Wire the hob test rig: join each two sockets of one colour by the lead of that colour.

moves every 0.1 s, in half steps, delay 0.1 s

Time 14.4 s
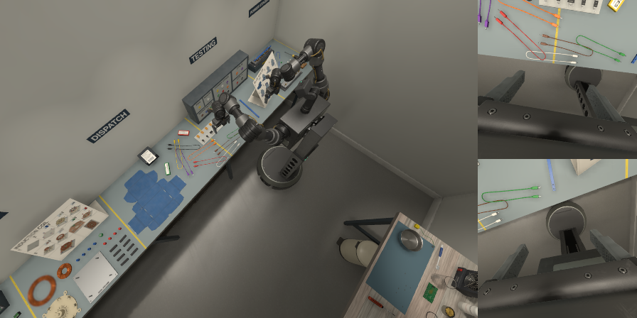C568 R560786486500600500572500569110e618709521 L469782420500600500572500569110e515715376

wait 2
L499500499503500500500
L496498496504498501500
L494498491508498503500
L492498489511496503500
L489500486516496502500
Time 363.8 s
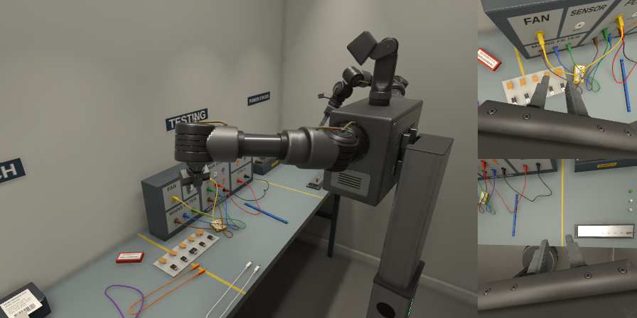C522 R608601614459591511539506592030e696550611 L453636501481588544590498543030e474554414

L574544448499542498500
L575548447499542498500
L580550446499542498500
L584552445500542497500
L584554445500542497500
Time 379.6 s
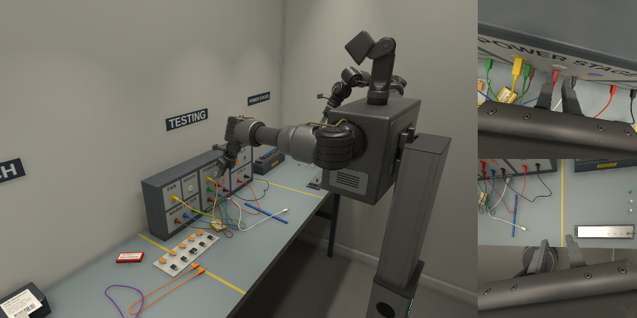C522 R608602615459591511539507592030e696549611 L474654576462588527558500582017e501571500

L519504485
hold
hold
hold
hold
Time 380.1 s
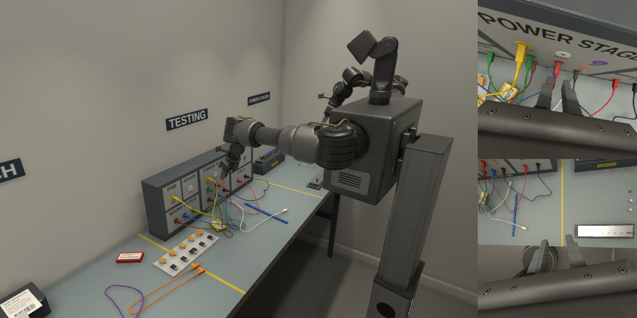C522 R608602614459591511539506592030e696549611 L477655574462588527558500582017e499571498

L503496497500500500483
hold
L500500500
hold
hold
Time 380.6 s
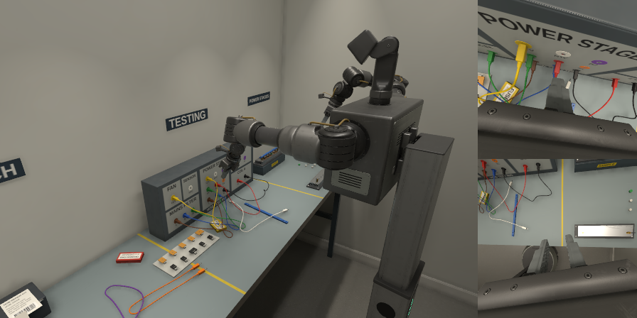C522 R608602614459591511539506592030e696549611 L477655574462588527558500582000e499571498

hold
L491498505501500502500
L476500515503500503500
L466502522504500505500
L468502524504500505500
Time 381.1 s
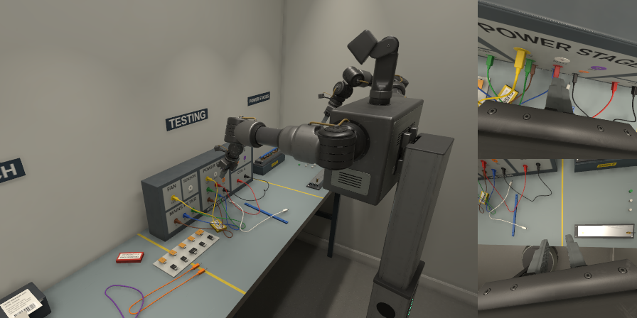C522 R609602614459590511539506592030e696549611 L474655576461588528558500581000e500572499

L475500517504500505500
hold
L506500495500500500500
L523498481495500494500
L528498477494500492500
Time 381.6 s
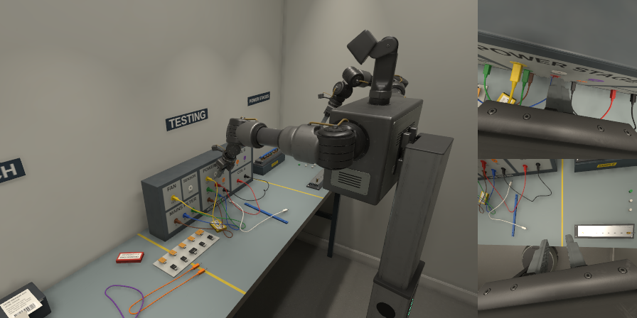C522 R608602614459591511539506592030e696549611 L471655578459586529558500582000e502573500

L521498485
L512500493
L505500496
hold
hold
L509500498499506498530
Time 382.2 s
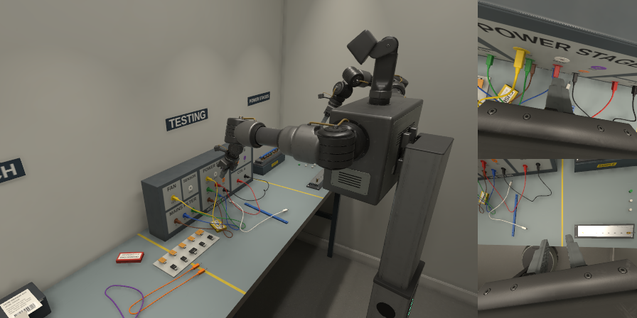C522 R608602614459591511539506592030e696549611 L475655575462588527558500582000e500572499

L520502496496512498500
L532506495495522497500
L543508493493528495500e490488490
L553508493492534496500
L558508492492536496500
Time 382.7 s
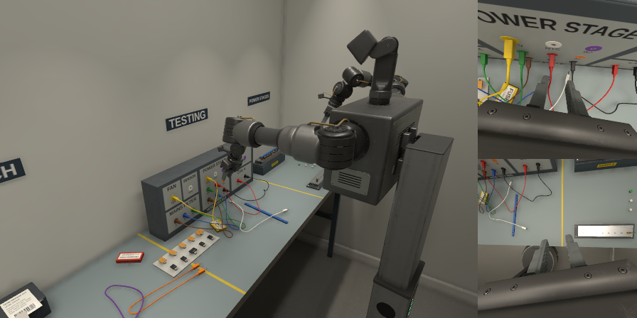C522 R608602614459591511539506592030e696549611 L482656574468590529570501571030e498571497

L559510490492538494500
L559510490492540494500
L562510491493540495500
L564512490493540495500
L564510490496538495500
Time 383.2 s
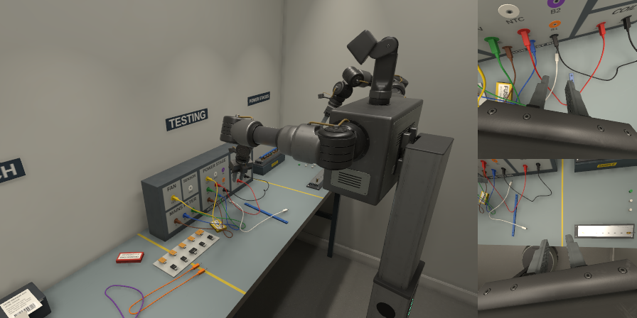C522 R608602614459591511539506592030e696549611 L497659572482593532590502544030e496570495

L564510490496540495500e495496494
L564510490498540494500e496494495
L562510491499538496500
L564510490499538496500
L564512490499540496500
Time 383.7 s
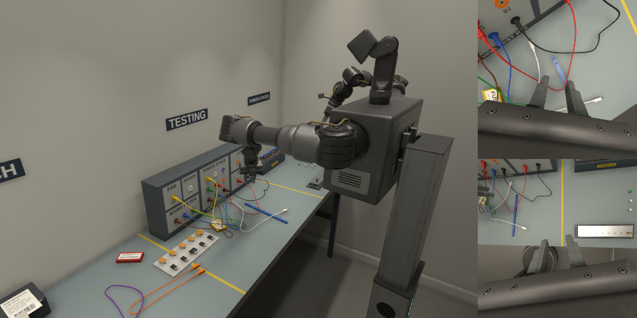C522 R608602614459591511539506592030e696549611 L513661570496594533599500512030e496569494

L565510491501540494500
L566510490503540495500
L566510490503538495500
L566512490503540495500e506506508
L568512491505538493500e508506509
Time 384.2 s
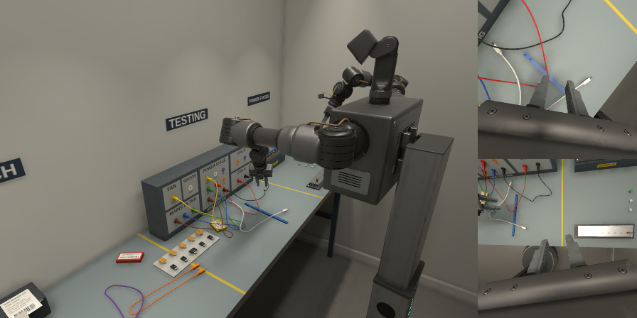C522 R608602614459591511539506592030e696549611 L529664567512594533597496478030e496571494

L568514491506538495500
L569518493506538495500
L568524491508540494500
L565532491509540495500
L559542490510538497500
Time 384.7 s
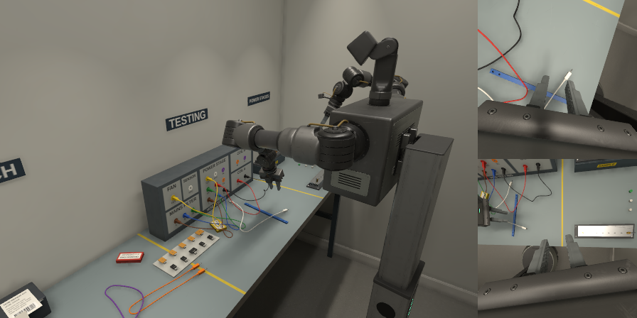C522 R608602614459591511539506592030e696550611 L546669565527591532584494447030e498575497

L551554492510534500500
L539560491510532500500
L525554493508524501500e515534506
L516542495507518502500
L507524497504510502500
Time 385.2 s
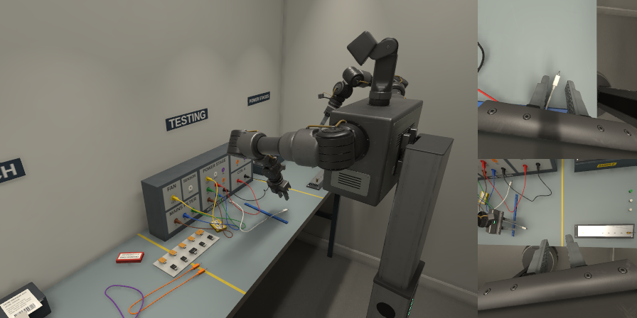C522 R608602614459591511539506592030e696550611 L556681564535589530568498427030e502585499

hold
hold
hold
L500512500500504500500
L502526499500508500500
L503544497500516500500
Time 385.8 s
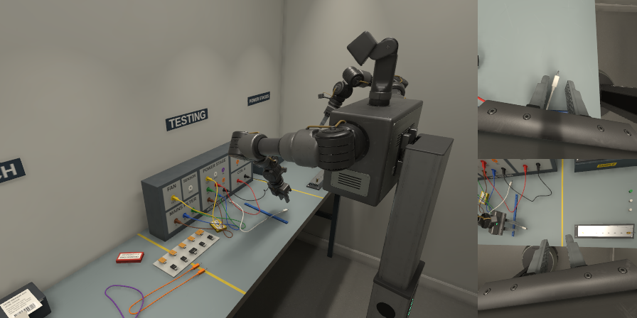C522 R608602614459591511539506592030e696550611 L557684563536588530564500423030e504587499

L503552500500518500500
L503554500500516500500
L504546499
L504538499500504500500
L502528499
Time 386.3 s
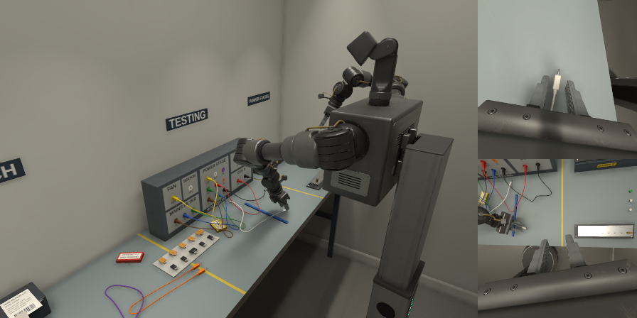C522 R608602614459591511539506592030e696550611 L558696563539588525555500416030e509595501

L500518500
hold
hold
hold
L499498498500500500470
hold
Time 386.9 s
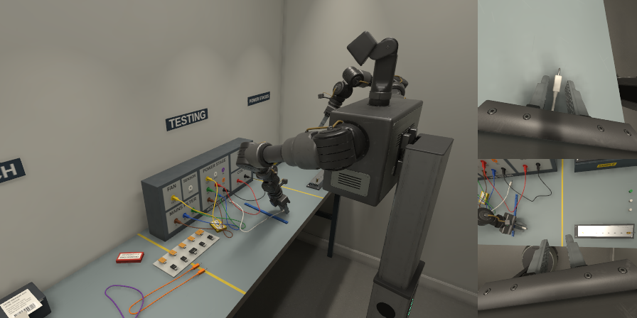C522 R608602614459591511539506592030e696550611 L558700563539588525554500416030e511598501

L500500500
hold
hold
hold
L500490500
L500472500e489474499
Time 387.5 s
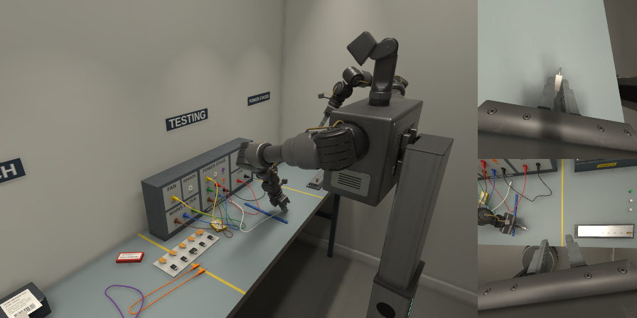C522 R608602614459591511539506592030e696550611 L558700563540588525554500416011e511598501

L493446498500496500500e476452499
L481420492497490500500
L467404485492484499500
L458394483489480499500
L452390479488476502500
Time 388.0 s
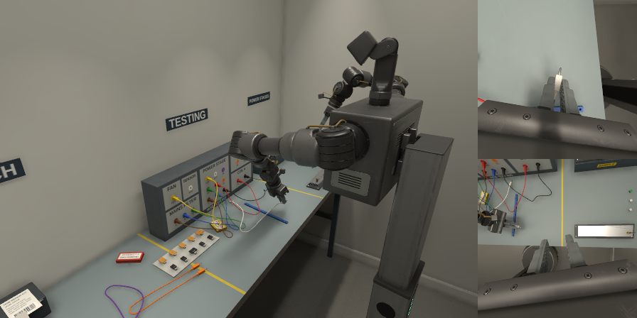C522 R608602614459591511539506592030e696550611 L554683561538589526561497421011e504586499

L451390478490474503500e459412474
L452390479490474503500e465408469
L452388482491472502500e469406468
Re500500500 L454390481493472503500
L454390481494470505500
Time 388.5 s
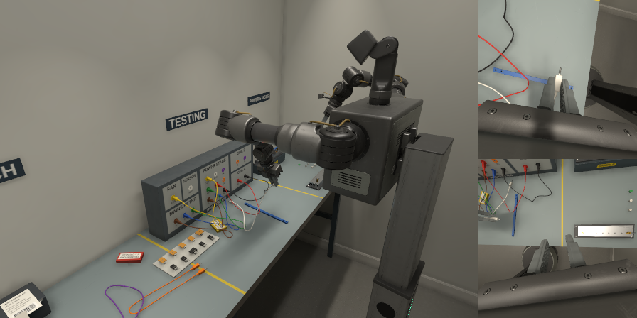C522 R608602614459591511539506592030e696549611 L543658557530592526576493435011e493565492

L454392481494468508500
L452384485495466507500e494402464
L453386484495464507500e499406464
L456386484496464508500e504410463
L460386486499464508500e508418465
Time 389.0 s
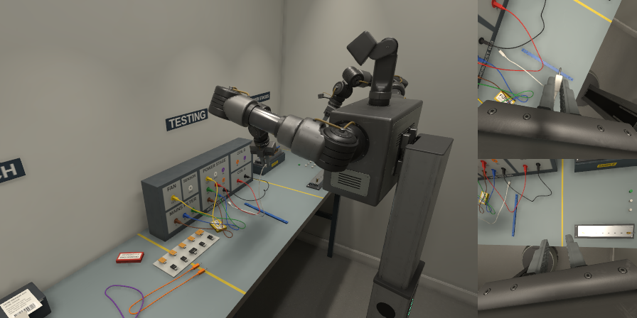C522 R608602614459591511539506592030e696550611 L531630553518594529591495459011e490543482

L460384489501462507500e515416465
L464382493501462507500
L474382500502462506500
L494384512505466503500
L519388526511472501500e542434494
